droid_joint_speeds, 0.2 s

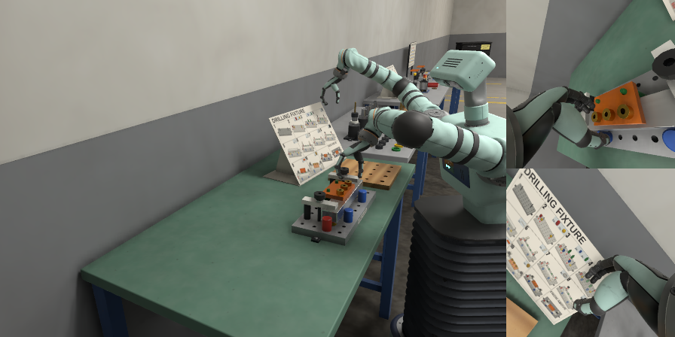R joints 98 110 -57 91 133 -119 77, 445 -514 286, -15 11 -98, 85 -49 -19, 40, tips 13 13 104, 20 66 105, 5 66 105. L joints 120 40 -82 114 121 -129 146, 467 33 145, 1 26 -97, -99 -14 -4, 49, tips 13 -8 105, 20 -70 105, 5 -70 106. Torso joints 174. Base. Camera 722 1157 589, 5 -94 -34, -100 -4 -4

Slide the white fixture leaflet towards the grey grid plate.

[0.06, -0.22, -0.02, -0.95, 0.02, -0.51, -0.18, 0.50, 0.000, 0.000, 0.000, 0.000, 0.000, 0.000, 0.000, 0.000, 0.000, -0.46, 0.85, 0.62, 0.50, -0.18, 0.11, -0.54, 0.30, 0.000, 0.000, 0.000, 0.000, 0.000, 0.000, 0.000, 0.000, 0.000, 0.015, 0.000, 0.000, 0.00]
